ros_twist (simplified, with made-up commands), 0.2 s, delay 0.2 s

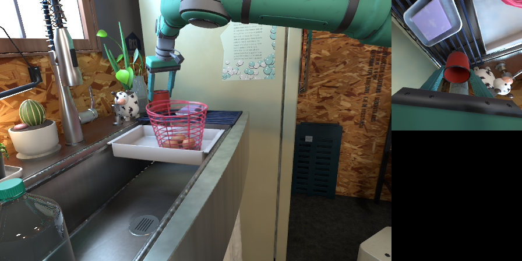R 343 -765 1043, 5 -40 -91, 99 13 0, 74. Camera 681 205 1222, -43 -85 -32, -88 47 -6

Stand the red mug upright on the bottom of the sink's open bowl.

twist: {linear: {x: 0.113, y: 0.157, z: 0.124}, angular: {x: 0.00, y: -0.02, z: 0.35}}
gripper: {position: 0.060}
